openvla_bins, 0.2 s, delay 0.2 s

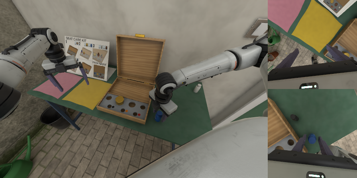R 142 145 537, 12 64 76, 52 61 -60, 56. L -341 -20 557, 0 69 72, 91 -29 28, 128. Base. Head -24 46. Camera 536, 0 -69 -72

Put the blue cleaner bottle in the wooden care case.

128 128 128 128 128 128 55 128 128 128 128 128 128 255 128 128 128 128 128
